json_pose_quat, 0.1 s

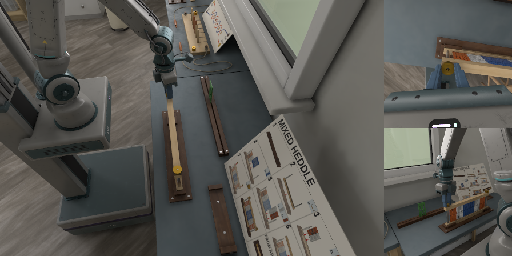R 429 -9 156, 0 0 -100, 19 -98 0, 25. Camera 409 -678 790, 10 60 -79, 98 -18 -1
{"arm": {"position": [0.429, -0.009, 0.156], "rotation": [0.000, 0.995, 0.098, -0.002], "gripper": 0.025}}

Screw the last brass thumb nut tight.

{"arm": {"position": [0.430, -0.008, 0.157], "gripper": 0.036}}
